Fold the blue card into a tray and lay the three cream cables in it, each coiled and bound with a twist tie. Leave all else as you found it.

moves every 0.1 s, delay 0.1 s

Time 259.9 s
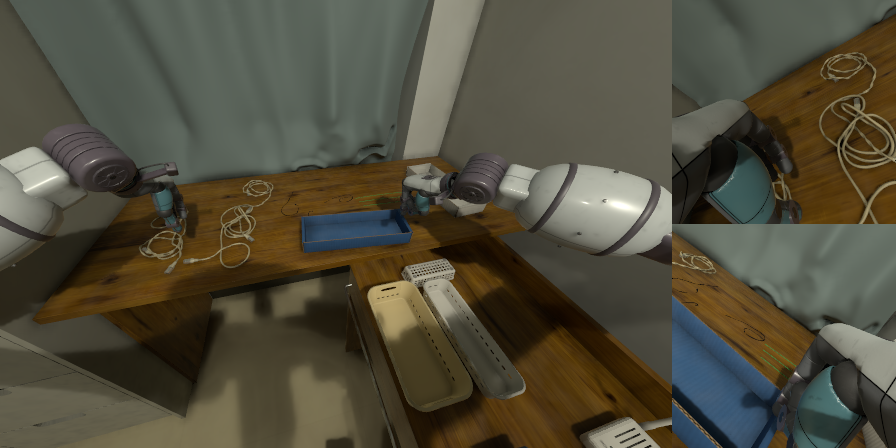C540 R555606393490597520462477590000t529554600i526560654m509554593e656557281 L393595368500600500539500408034t521469653i530415655m506415655e339561248 E491540

R472460500487491504500
R470461500486491505500
R470461500486491505500
R472462499487492504500
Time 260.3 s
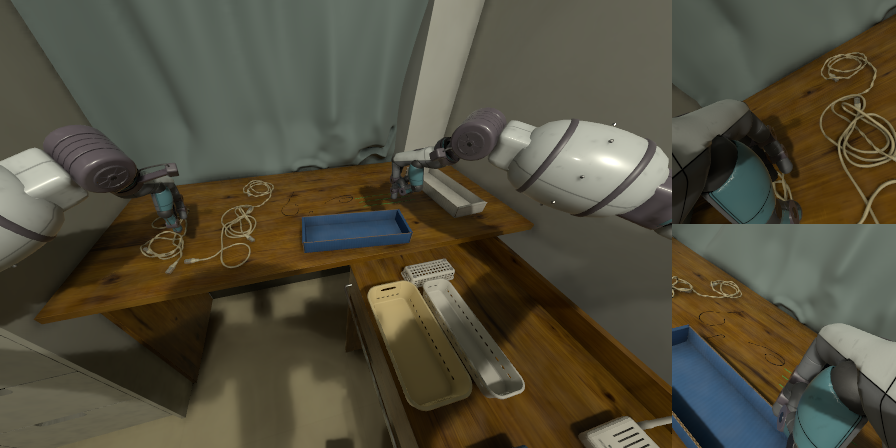C540 R543587392482598500452491587000t529554600i526559654m509554593e649554292 L393596368500600500539500408034t521469653i530415655m506415655e339561248 E491540

R482476499491495503500
R493491500496498501500
hold
hold
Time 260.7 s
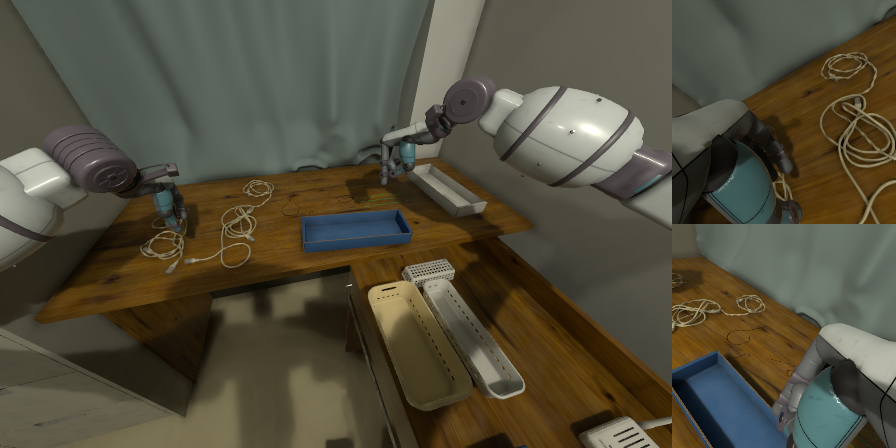C540 R535576391479597485445500584000t529554600i526559654m509554593e642552301 L393596368500600500539500408034t521469653i530415655m506415655e340561248 E491540

hold
hold
hold
R500502501
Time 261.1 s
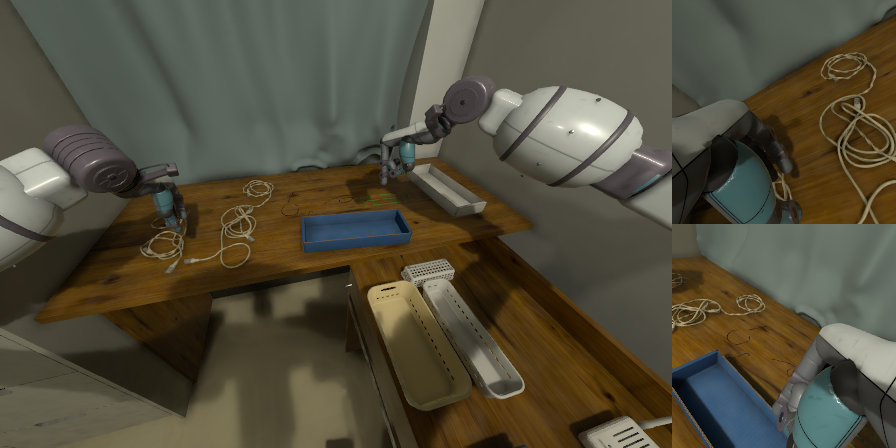C540 R535577391479597486445500584000t529554600i526559654m509554593e642552301 L393595368500600500539500408034t521469653i530415655m506415655e339561248 E491540

hold
hold
hold
hold
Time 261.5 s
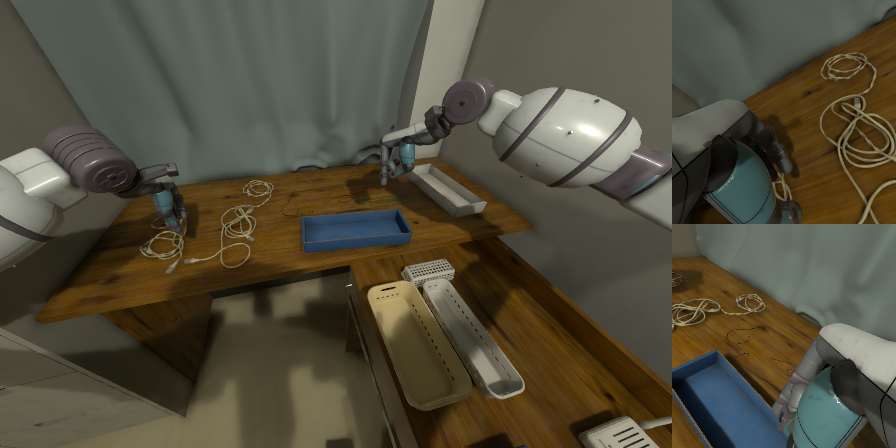C540 R535577391479597486445500584000t529554600i526559654m509554593e642552301 L393595368500600500539500408034t521469653i530415655m506415655e339561248 E491540

Rt500501509i499512503m500500505
Rt498492534i498532506m498506527
Rt494463552i498552504m497535553
Rt493435542i501553500m498565554
Rt494441520i504541496m500562534
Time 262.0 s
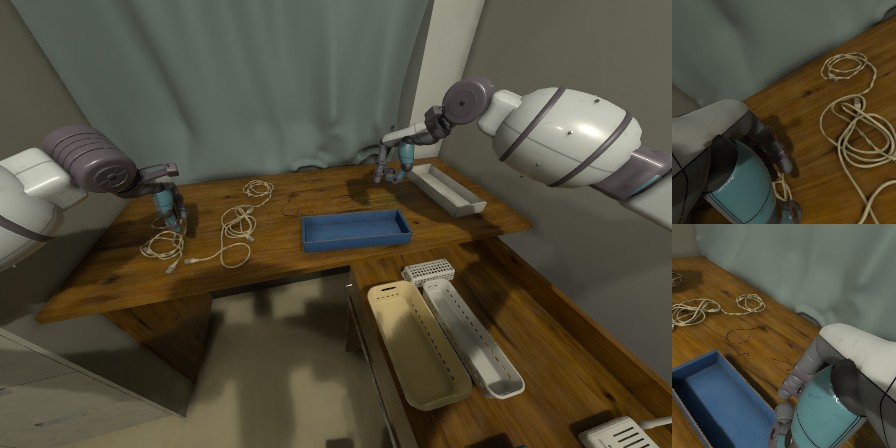C540 R535577391479597486445500584006t527547632i524586659m507560621e642552301 L393595368500600500539500408034t521469653i530415655m506415655e339561248 E491540

Rt498467502i503525495m499539509
Rt499487498i504513497m500521500
hold
hold
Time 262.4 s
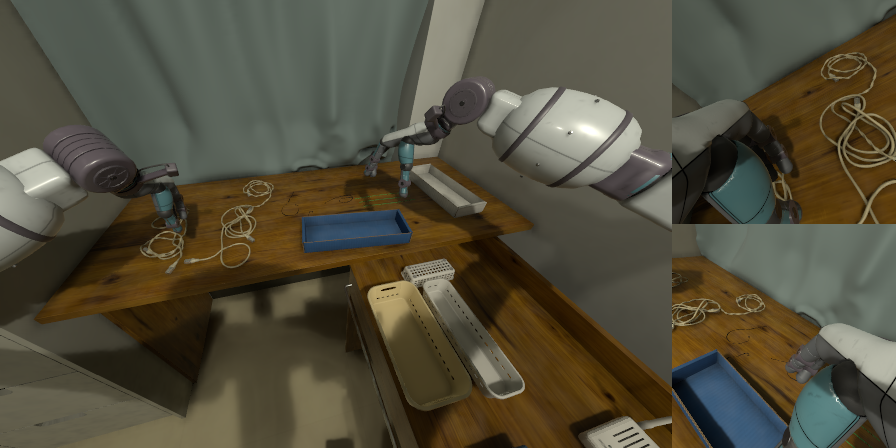C540 R535577391479597486445500584119t522489652i529629654m506626655e642552301 L393595368500600500539500408034t521469653i530415655m506415655e339561248 E491540

hold
R483502502502496500500t500506501i500495501m500498500e493498508 L499498497
R467504504504493500500t500510501i500492501m500495500 L498496494
R458506505504491500500t500513501i500489501m500491500 L497496493500501500500
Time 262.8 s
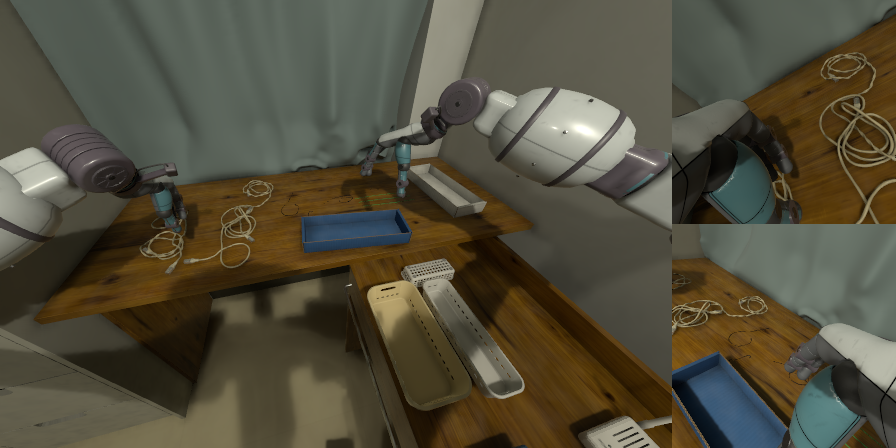C539 R533577392479597486444499583119t521488652i530629654m506630655e641552302 L393595367500600500539500408034t521469653i530415655m506415655e339561248 E491540

R458506506504491500500t500512500i500490500m500490500 L497497493
R459506505505491500500t500511500i500490500m499489500 L499496492500501500500
R460505505505491500500t500511500i500490500m499489500 L499495492500501500500
R460505505504492500500t500511500i500489500m500489500e474503520 L498495492500502500500
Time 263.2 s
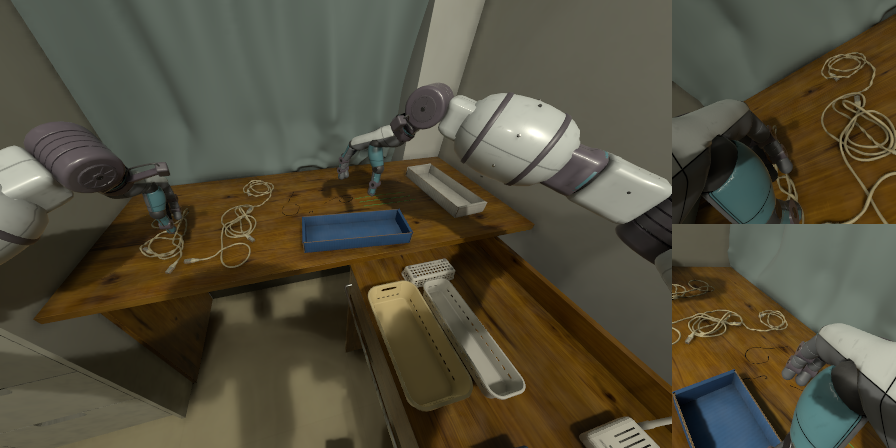C540 R516579394481598489433495574093t522503653i530615655m506619655e631554311 L392593364500600500538500408034t521469653i530415655m506415655e338560245 E491540

R459506505504492500500t500511500i500489500m500489500e472503520 L498495493
R459506505505491500500t500511500i500489500m500489500e473504518 L498495493
R459506505505491500500t500511500i500489500m500489500e471505518 L498495493500501500500
R460506505505491500500t500509500i500489500m500489500e470505517 L498496492
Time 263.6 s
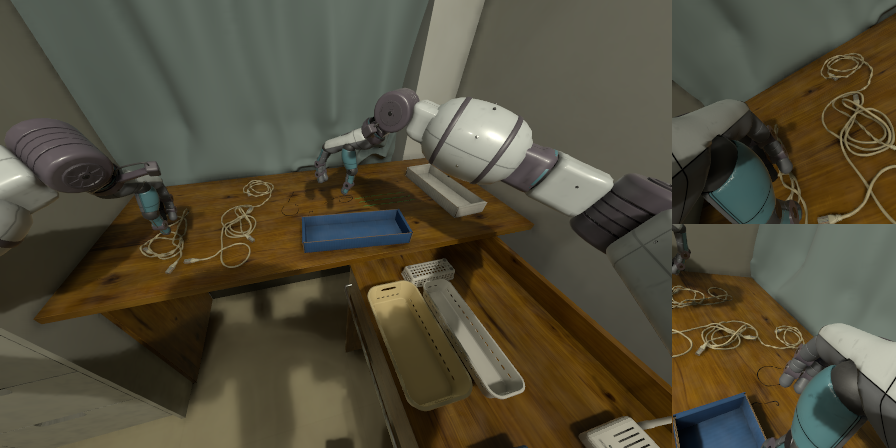C540 R497582397482598493423490563063t522518653i530600655m506603655e619556320 L391591361500600500536501407034t521469653i530415655m506415655e337558242 E491540

R460505505505491500500t500508500i500489500m500488500e470504516 L498495492500501499500
R460505505505492500500t500508500i500489500m500488500 L498495492500502499500
R459506505504492500500t500508500i500495500m500489500 L498496492
R459506505504491500500t500502500i500496500m500495500 L498496493
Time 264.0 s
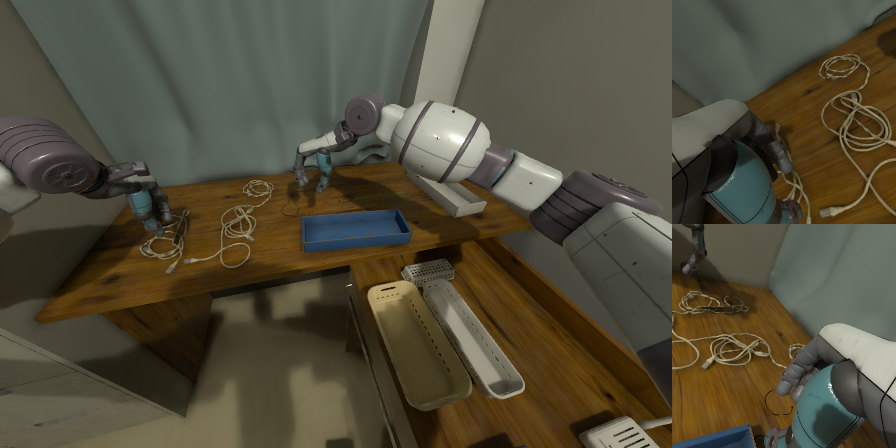C540 R480585399484599498416487552039t521528653i530586655m506589655e606558327 L390589357500600501534500406034t521469653i530415655m506415655e335557239 E491540

R460506505505491500500t500502500i500498500m500496500 L499496493499501500500
R461506505505492500500i500497499e467502512 L499496493
R462506506504492500500t501513497i500491497m500495498e466501511 L498496493500501500500
R463507506503491500500t500502500i501500500m500499500e465503509 L498496494
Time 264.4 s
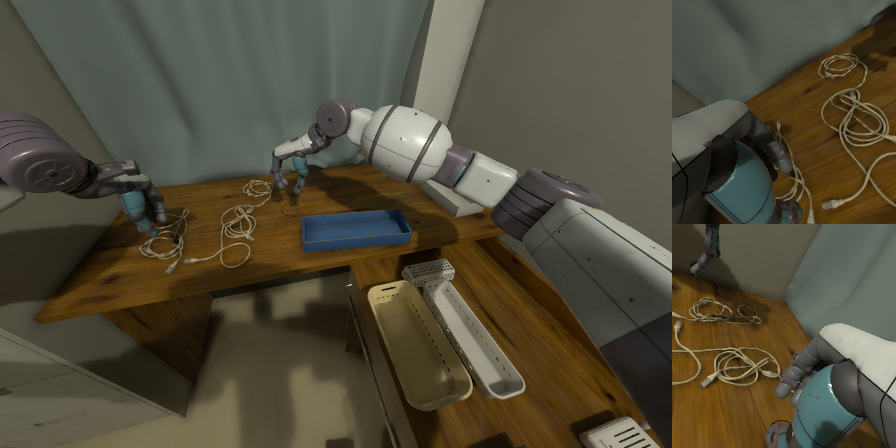C540 R463587401484599501410485540032t522531653i530582654m506583655e591560333 L390587354500600500533500406034t521469653i530415655m506415655e334556236 E491540

R464509505503491501500t500505499i500498500m500498499e465505508 L498496495500501500500
R466510506503492501500t499495502i500505502m500502501 L499498496
R468511506503492500500 L500498496500501500500
R469511506502492500500t500497501 L500498497
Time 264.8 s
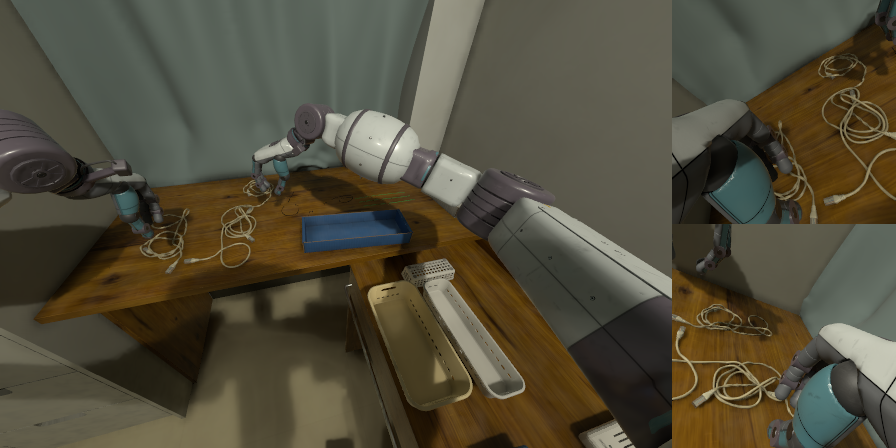C540 R448591404483599503405483528027t521535653i530582654m506582654e576561336 L389586352500600500532500405034t521469653i530415655m506415655e334555233 E491540

R470512506502491500500t500499500 L499499498
R472513507501492500500 L499500499
R473514507501492500500
R474515507501492500500 L500499500
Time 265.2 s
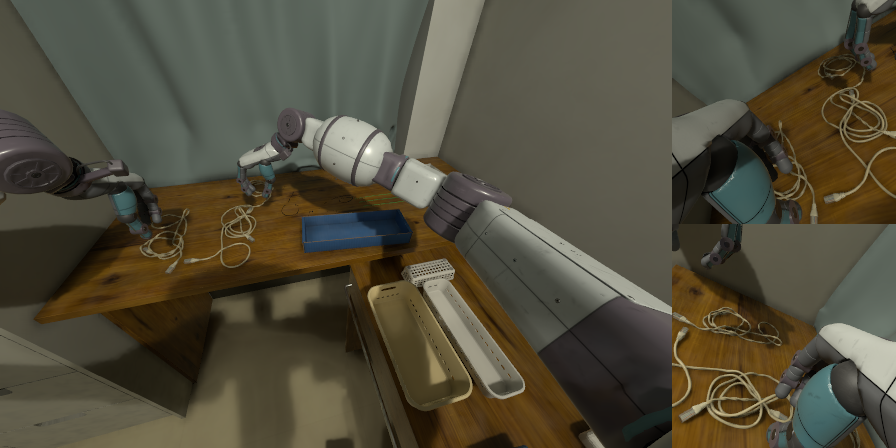C540 R436596407483599502403483515030t521533653i530583655m506583654e561564338 L389585351500600500531500405034t521469653i530415655m506415655e333554232 E491540

R475515507501492500500e463501499
R475514507500492501500e461498498
R475514507500492500500
R475515507501492500500
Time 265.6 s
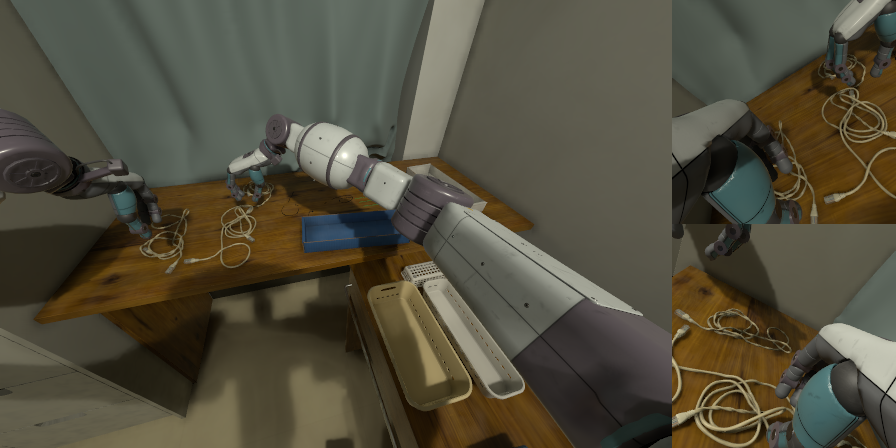C540 R425603410482598500402482503030t521533653i530583655m506583655e544565338 L389585352500600500532500405034t521469653i530415655m506415655e333554232 E491540

R476514507501492500500
R485509505
R494503502
L501500499
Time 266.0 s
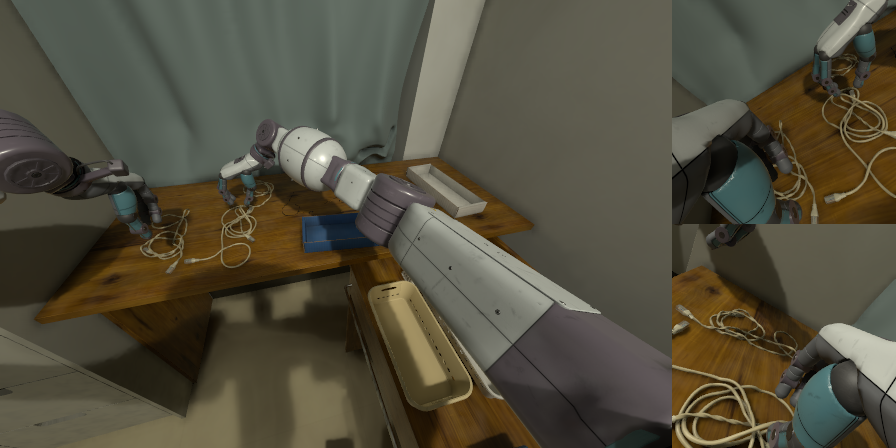C540 R417607412483598499402483494030t521533653i530583655m506583655e527563335 L389586352500600500532500405034t521469653i530415655m506415655e334554232 E491540

hold
hold
hold
R499506500
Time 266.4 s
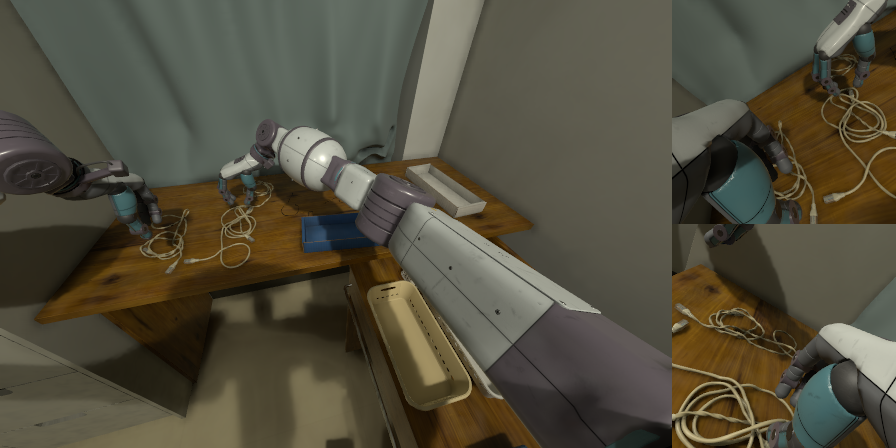C539 R417607412483598499402483495030t521533653i530583655m506583655e526563335 L389586351500600500532500405034t521469653i530415655m506415655e333554232 E491540

R499511500
R499514499
R498514500e498502499
R498514500e497499501
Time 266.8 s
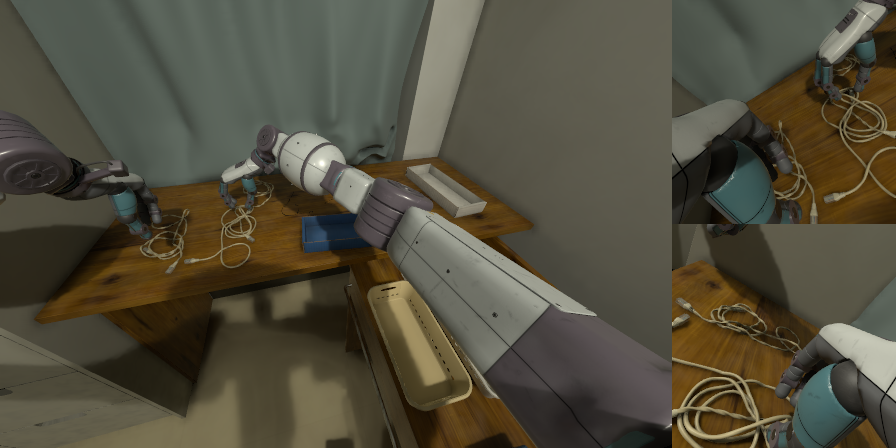C540 R417612412483598499402483495030t521533653i530583655m506583655e526565334 L389586351500600500532500405034t521469653i530415655m506415655e333554232 E491540

R498512500e497499500
R499508499
hold
hold
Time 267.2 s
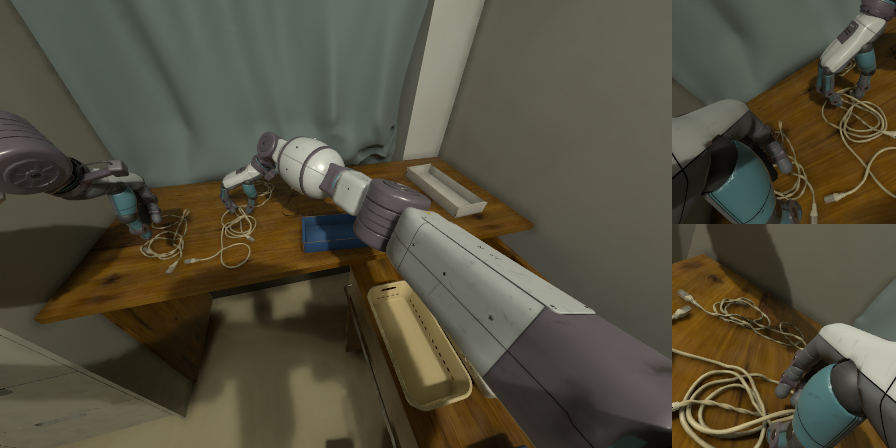C540 R416616412483598499402483495030t521533653i530583655m506583655e525565334 L389586351500600500532500405034t521469653i530415655m506415655e333554232 E491540

Rt500502500i500497500m500498500
Rt500506500i500494500m500495500
Ri500494500m500495500
Rt500505500i500494500m500495500
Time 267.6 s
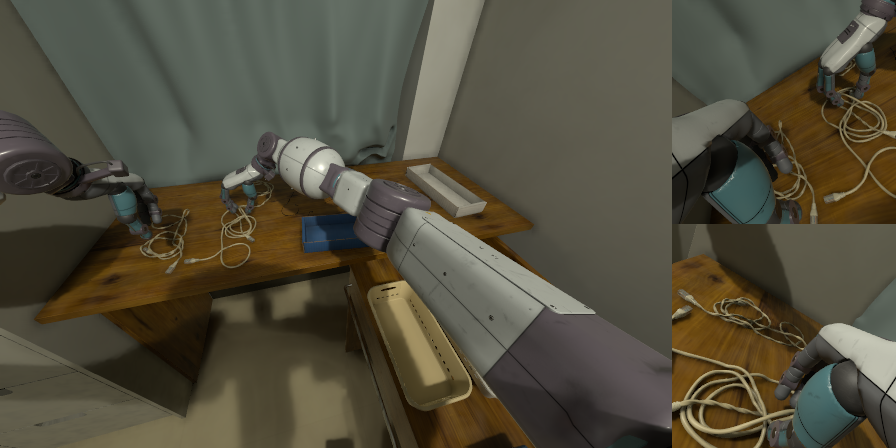C540 R416616412483598499402483495026t521535653i530581655m506581655e525565334 L389586351500600500532500405034t521469653i530415655m506415655e333554232 E491540

Rt500505500i500494500m500495500
Ri500494500m500495500
Rt500505500i500493500m500495500
Rt500505500i500493500m500494500
